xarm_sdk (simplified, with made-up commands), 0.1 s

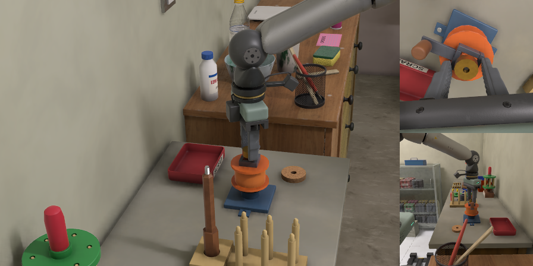R 535 35 887, 0 0 -100, -49 87 0, 40. Camera 293 1104 1518, 27 -84 -47, -96 -28 -5
arm.set_servo_cartesian([534.9, 34.8, 887.3, -179.8, 0.1, -150.9])
arm.set_gripper_position(306)

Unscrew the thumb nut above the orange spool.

arm.set_servo_cartesian([534.9, 35.0, 887.4, -179.8, 0.1, -178.5])
